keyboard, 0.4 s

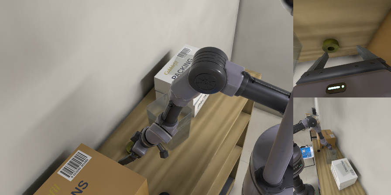R -144 1077 757, -55 80 26, -42 0 -91, 110. Camera 2250, -5 71 70, 100 7 0

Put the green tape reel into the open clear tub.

> d9 f2 w10 k2 e8 l2
